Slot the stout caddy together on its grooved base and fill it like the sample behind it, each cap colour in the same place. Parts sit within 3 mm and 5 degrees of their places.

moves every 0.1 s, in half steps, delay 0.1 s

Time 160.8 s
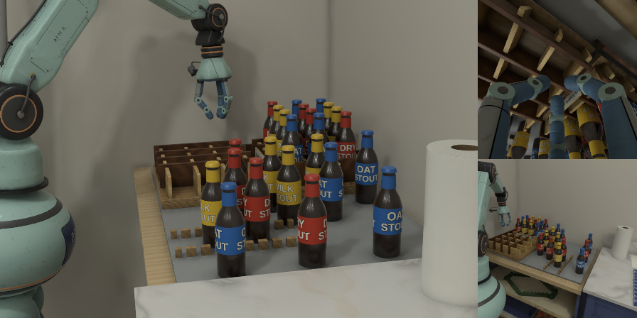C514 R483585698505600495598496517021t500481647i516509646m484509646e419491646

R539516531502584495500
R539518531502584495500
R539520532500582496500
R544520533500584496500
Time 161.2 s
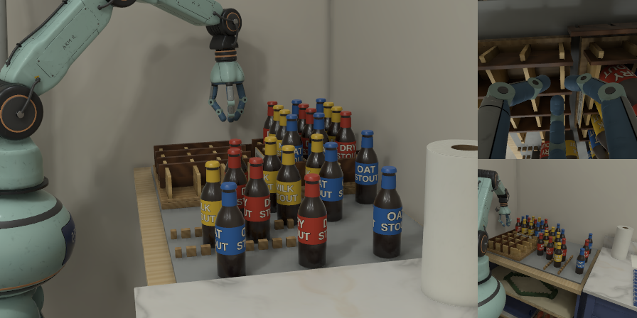C514 R491589705504600493589494455021t500481647i516509646m484509646e426500653

R546524536501584493500
R546526536501582493500
R548530537501578493500
R547534535499568494500
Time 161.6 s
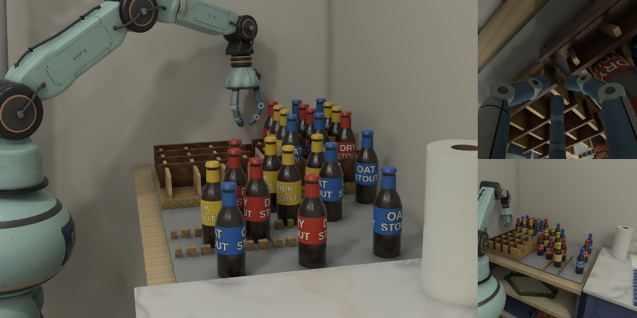C514 R501594713502600491546491412021t500481647i516509646m484509646e434515660

R535538528500544496500
R518534516501522497500
R507518506
hold
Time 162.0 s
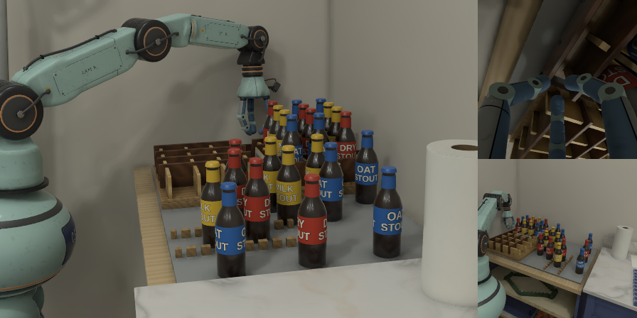C514 R507601718502600491519491402021t500481647i516509646m484509646e440533666

hold
hold
R501516502499500498500t500495500i505503500m495503500
R503532501
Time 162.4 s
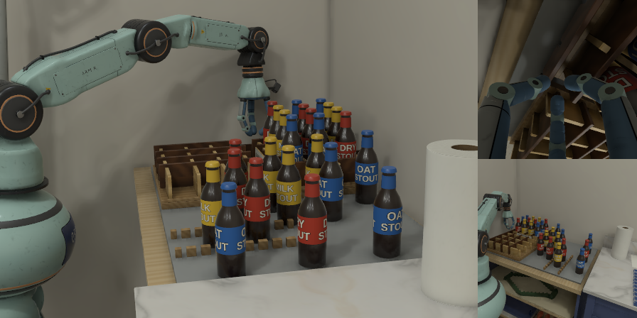C514 R508602718502600491519491402021t500481647i516509646m484509646e441533666

R503540501
R502540499t500498500
R500532500500502500500
R500524500
